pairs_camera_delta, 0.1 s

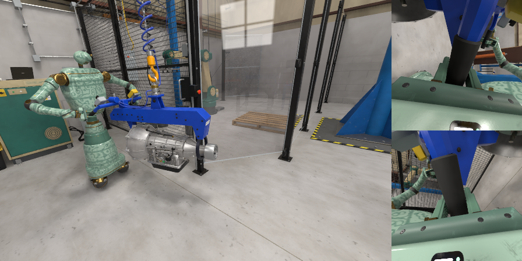R -925 -144 1491, 59 -4 81, 33 92 -19, 33. L -745 -283 1844, -19 69 -69, -63 -63 -46, 33. Base. Camera 538, -5 -94 -34

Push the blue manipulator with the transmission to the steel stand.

R: position x=+3 y=+1 z=-1 rotation rx=+0.3 ry=-0.2 rz=+0.3 grip=-33 | L: position x=+3 y=-1 z=+0 rotation rx=+0.4 ry=-0.1 rz=+0.0 grip=-33 | base forward=+9 left=-4 turn_left=+0.0
